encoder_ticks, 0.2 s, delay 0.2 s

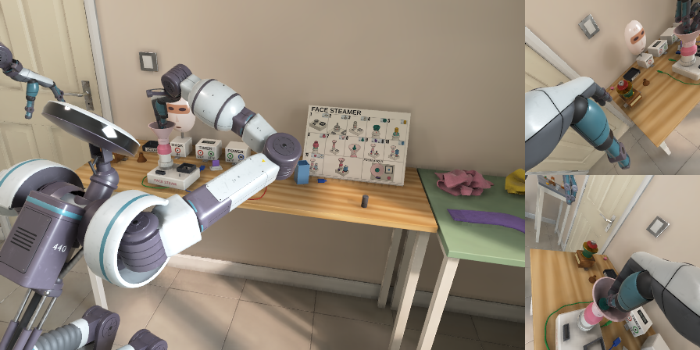R joints 145 24 -66 109 88 -73 30, 649 167 229, 8 14 -99, 49 86 16, 0, tips 21 50 153, 25 67 156, 9 54 93. L joints -33 80 132 117 102 -105 20, 446 556 276, 0 0 -100, -100 0 0, 119, tips 21 14 152, 30 -130 154, 6 -130 154. Torso joints 144. Base. Camera -417 -834 722, 79 41 -44, 47 -88 3
3697,2320,1299,3293,3046,1219,2394,0,21,50,153,25,67,156,9,54,93,1670,2957,3552,3375,3213,855,2272,119,21,14,152,30,-130,154,6,-130,154,144,0,0,2048

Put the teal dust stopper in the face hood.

3681,2323,1291,3304,3031,1227,2397,0,23,68,147,28,49,148,9,54,87,1668,2958,3550,3374,3212,856,2271,119,21,14,152,30,-130,154,6,-130,154,144,0,0,2048
